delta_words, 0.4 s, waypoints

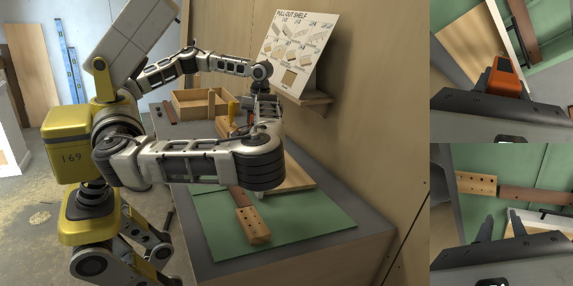R 141 456 670, 0 100 0, -61 0 80, 36. L 162 418 892, 0 100 0, -91 0 43, 42. Base. Camera 1431, 1 48 88, 100 -2 0

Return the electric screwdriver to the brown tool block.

R right 1 down 1 away 1 tipaway 0 L down 18 near 1 cw 2 close 10 B500500500
